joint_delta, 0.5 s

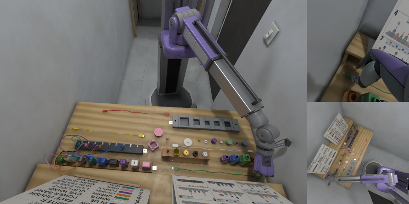R joints -17 81 278 -15 -43 46, 893 253 85, 8 23 -97, 96 -28 1, 6, tips 15 30 122, 16 65 123, 6 37 87, -8 31 78, -18 32 70. Torso joints 692. Base. Camera 961 -273 891, -55 4 -83, 9 100 -2

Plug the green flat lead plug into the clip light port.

R498470513488531516500t500500500i500500500m499500500r500500500l500500500 B500500500
